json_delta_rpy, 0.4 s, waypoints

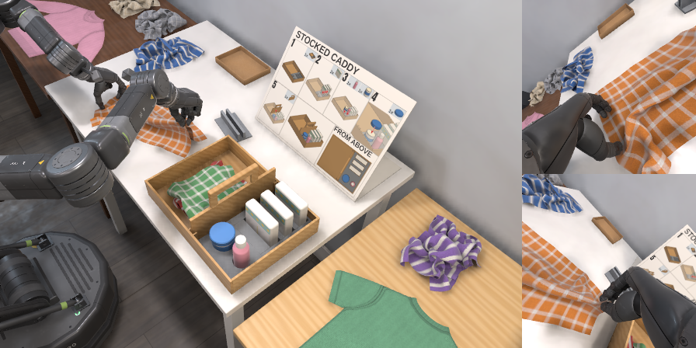R 582 -264 941, -1 0 -100, 97 26 -1, 0, tips 15 38 125, 24 49 125, 6 50 125, -10 43 56, -22 42 51. L 486 31 868, -9 -3 -100, -97 -24 10, 58, tips 15 -13 125, 24 -88 124, 7 -82 125, -10 -40 66, -21 -39 60. Base. Camera 148 -1125 1805, 42 50 -76, 78 -63 1

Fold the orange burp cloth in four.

{"right": {"position": {"x": -0.7, "y": -0.5, "z": -0.7}, "rotation": {"roll": -0.1, "pitch": 0.0, "yaw": 0.3}, "thumb": {"thumb_x": 4.6, "thumb_y": 38.2, "thumb_z": -20.5}, "index": {"index_x": -6.4, "index_y": -17.8, "index_z": -9.0}, "middle": {"middle_x": -1.1, "middle_y": -17.1, "middle_z": -10.4}, "ring": {"ring_x": -0.1, "ring_y": 0.2, "ring_z": -0.1}, "little": {"little_x": 1.0, "little_y": -1.6, "little_z": 1.2}}, "left": {"position": {"x": -0.1, "y": 0.1, "z": -0.5}, "rotation": {"roll": 0.3, "pitch": -0.3, "yaw": 0.0}, "grip": 0.45, "thumb": {"thumb_x": 1.0, "thumb_y": -13.0, "thumb_z": -1.0}, "index": {"index_x": -0.1, "index_y": 7.3, "index_z": 1.0}, "middle": {"middle_x": 0.0, "middle_y": 3.8, "middle_z": -0.1}, "ring": {"ring_x": 0.0, "ring_y": 0.0, "ring_z": -3.0}, "little": {"little_x": 0.0, "little_y": 0.0, "little_z": -3.0}}, "base": {"forward": 0.0, "left": -0.1, "turn_left": 0.0}}
